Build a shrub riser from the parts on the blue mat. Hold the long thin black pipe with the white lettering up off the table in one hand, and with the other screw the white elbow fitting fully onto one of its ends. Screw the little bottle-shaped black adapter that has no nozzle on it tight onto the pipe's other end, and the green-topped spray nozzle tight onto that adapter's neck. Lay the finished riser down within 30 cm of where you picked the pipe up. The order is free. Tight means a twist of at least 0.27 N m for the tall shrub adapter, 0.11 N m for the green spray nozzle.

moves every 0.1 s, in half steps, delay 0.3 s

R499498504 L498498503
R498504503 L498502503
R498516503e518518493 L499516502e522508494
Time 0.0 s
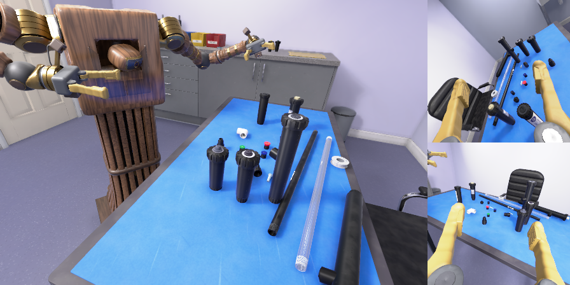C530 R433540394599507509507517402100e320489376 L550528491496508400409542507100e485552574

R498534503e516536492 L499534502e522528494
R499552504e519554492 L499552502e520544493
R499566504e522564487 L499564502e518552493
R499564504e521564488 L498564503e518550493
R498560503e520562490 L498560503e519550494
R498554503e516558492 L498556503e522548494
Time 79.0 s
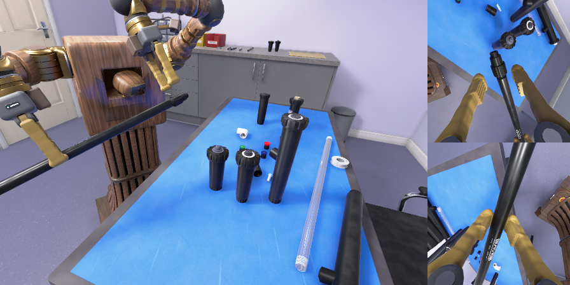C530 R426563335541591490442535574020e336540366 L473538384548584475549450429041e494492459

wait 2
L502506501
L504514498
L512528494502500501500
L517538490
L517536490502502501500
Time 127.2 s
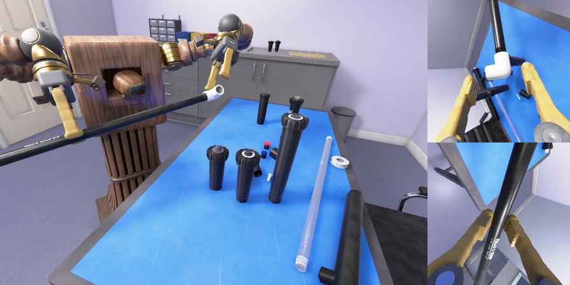C530 R431556344543571444535430438020e332530368 L503539398479561424450560562070e529516515

L509510502525490618500e512562467
L509512504533500617500e511558448
L508512506538510613500e509558437
L505514506541518605500
L501514506542522594500
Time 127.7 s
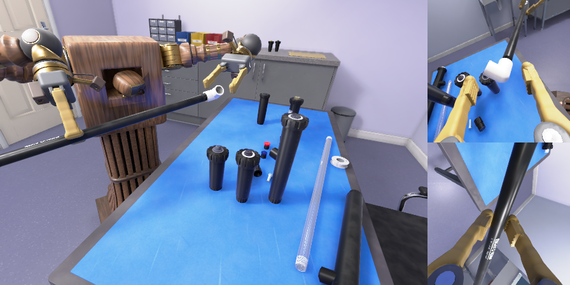C530 R431556344543571444535430438020e332530368 L504542397445538425417486554070e532529517

L488514499538520576500
L476510489528518556500
L463508480518512533500
L458506476510506517500
L463504480
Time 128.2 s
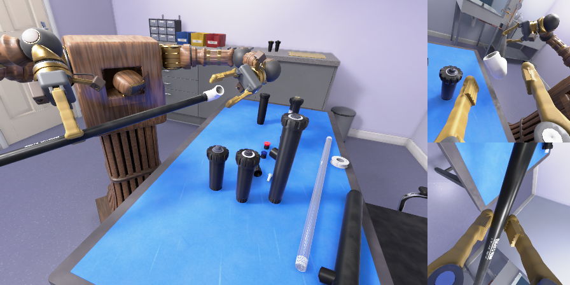C530 R431556344543571444535430438020e332529368 L505545397421516440448431550070e532535509

L471502486
L482500494
hold
hold
hold
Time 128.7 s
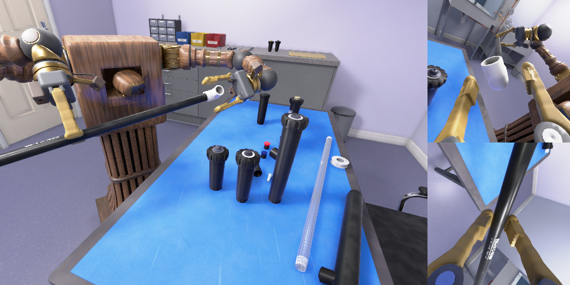C530 R431556344543571444535430438020e332529368 L498546393418511444458423547070e532537502

L502496504500500500460
L505494504500498500460
L505494504498498499460
L503494502497498498460
L500496503484500488462
L499496504468504476500
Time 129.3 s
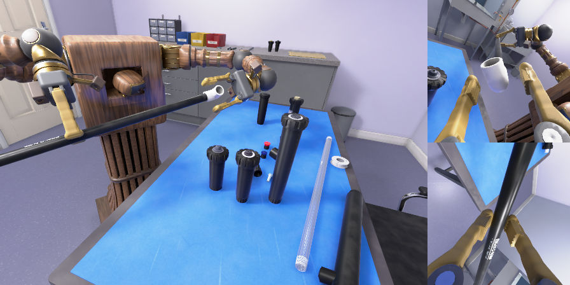C530 R431556344543571444535430438020e332529368 L498546393418511444458423547048e532537502

Re512506497 L499498504444508461500e496526472
R498498503 L498500503423510446500
L498498503403512433500
L498498503390514423500e495536469
L498498503384516419500
